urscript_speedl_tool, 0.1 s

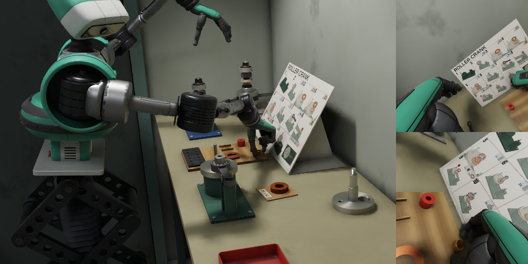R 158 635 1628, 0 100 0, 66 0 75, 21, tips 15 21 125, 15 72 125, 6 43 75, -10 40 66, -21 39 60. L 27 276 1799, 1 100 -1, -99 0 -15, 96, tips 15 12 123, 21 -106 124, 4 -106 125, -13 -107 122, -28 -104 102. Base. Camera 660, -3 32 95, 100 8 0

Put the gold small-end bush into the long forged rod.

speedl(in_tool([0.001, 0.000, -0.030, 0.00, 0.00, 0.00]), a=5) # right
rq_move(199) # right
set_thumb([0.000, 0.000, 0.000]) # right
set_index([0.000, 0.000, 0.000]) # right
set_middle([0.000, 0.000, 0.000]) # right
set_ring([0.000, 0.000, 0.000]) # right
set_little([0.000, 0.000, 0.000]) # right
speedl(in_tool([0.000, 0.000, 0.000, 0.00, 0.00, 0.00]), a=5) # left
rq_move(0) # left
set_thumb([0.000, 0.000, 0.000]) # left
set_index([0.000, 0.000, 0.000]) # left
set_middle([0.000, 0.000, 0.000]) # left
set_ring([0.000, 0.000, 0.000]) # left
set_little([0.000, 0.000, 0.000]) # left
set_base([0.000, 0.000, 0.00])
